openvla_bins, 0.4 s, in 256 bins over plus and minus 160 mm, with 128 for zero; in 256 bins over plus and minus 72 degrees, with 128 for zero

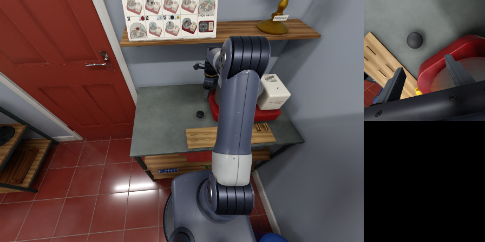R 146 -170 816, -1 57 82, 26 -79 56, 69. Base. Camera 773, 0 -57 -82

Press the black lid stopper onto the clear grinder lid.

116 164 161 128 128 128 159 128 128 128
